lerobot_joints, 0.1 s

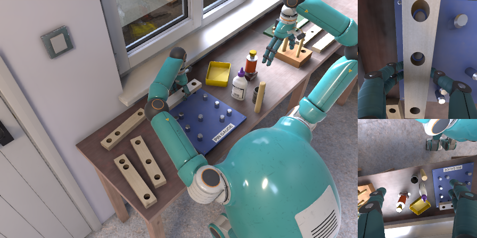R joints 57 145 14 95 -30 115 121, 305 -317 339, 0 0 -100, 0 100 0, 126, tips 0 -75 146, 12 74 147, -12 74 147. L joints 137 30 -82 58 -76 95 -114, 601 -30 68, 1 0 -100, -99 -13 -1, 44, tips 0 30 145, 12 -31 147, -12 -31 146. Torso joints 284. Base. Camera -267 571 1095, 55 -37 -75, -60 -80 -5
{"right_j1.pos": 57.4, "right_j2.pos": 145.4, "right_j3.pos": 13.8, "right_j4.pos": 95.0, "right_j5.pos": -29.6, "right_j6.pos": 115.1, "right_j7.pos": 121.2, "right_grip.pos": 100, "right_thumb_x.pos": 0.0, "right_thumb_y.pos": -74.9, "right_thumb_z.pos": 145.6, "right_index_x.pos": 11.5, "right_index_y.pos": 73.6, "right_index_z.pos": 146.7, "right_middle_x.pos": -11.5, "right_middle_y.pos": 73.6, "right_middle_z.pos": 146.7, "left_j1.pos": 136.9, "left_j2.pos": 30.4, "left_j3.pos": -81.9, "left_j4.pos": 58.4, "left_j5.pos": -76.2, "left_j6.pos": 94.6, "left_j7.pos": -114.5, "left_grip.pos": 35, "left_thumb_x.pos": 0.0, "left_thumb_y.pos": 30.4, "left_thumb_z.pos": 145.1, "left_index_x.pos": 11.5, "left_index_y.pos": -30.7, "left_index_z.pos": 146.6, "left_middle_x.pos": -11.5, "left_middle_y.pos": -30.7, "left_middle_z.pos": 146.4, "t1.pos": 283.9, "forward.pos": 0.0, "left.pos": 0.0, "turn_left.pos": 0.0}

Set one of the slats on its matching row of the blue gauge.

{"right_j1.pos": 57.4, "right_j2.pos": 145.4, "right_j3.pos": 13.8, "right_j4.pos": 95.0, "right_j5.pos": -29.6, "right_j6.pos": 115.1, "right_j7.pos": 121.2, "right_grip.pos": 100, "right_thumb_x.pos": 0.0, "right_thumb_y.pos": -74.9, "right_thumb_z.pos": 145.6, "right_index_x.pos": 11.5, "right_index_y.pos": 73.6, "right_index_z.pos": 146.8, "right_middle_x.pos": -11.5, "right_middle_y.pos": 73.6, "right_middle_z.pos": 146.8, "left_j1.pos": 136.5, "left_j2.pos": 30.4, "left_j3.pos": -82.0, "left_j4.pos": 58.8, "left_j5.pos": -76.4, "left_j6.pos": 94.1, "left_j7.pos": -114.3, "left_grip.pos": 23, "left_thumb_x.pos": 0.0, "left_thumb_y.pos": 3.9, "left_thumb_z.pos": 135.8, "left_index_x.pos": 11.5, "left_index_y.pos": -8.0, "left_index_z.pos": 140.6, "left_middle_x.pos": -11.5, "left_middle_y.pos": -8.9, "left_middle_z.pos": 140.5, "t1.pos": 284.0, "forward.pos": 0.0, "left.pos": 0.2, "turn_left.pos": 0.0}
